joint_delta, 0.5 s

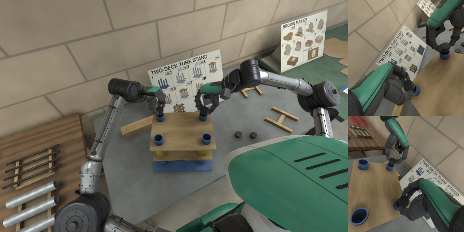R joints 123 43 -69 112 -91 84 -129, 496 -38 268, -6 12 -99, 91 41 0, 25, tips 15 26 124, 24 66 125, 6 66 125, -10 42 56, -22 41 51. L joints 126 48 -79 90 108 -76 3, 578 125 269, -8 -9 -99, -71 71 -1, 25, tips 14 -24 124, 24 -65 125, 6 -64 125, -10 -43 56, -22 -42 51. Torso joints 112. Base. Camera 157 236 770, 57 -23 -79, -43 -90 -4

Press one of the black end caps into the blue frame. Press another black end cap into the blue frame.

R490503489517479495504485t501520494i499489497m500490496r500500500l501499501 L485525497545473532505485t501481495i499507498m500509497r500500500l500500500 B500500500
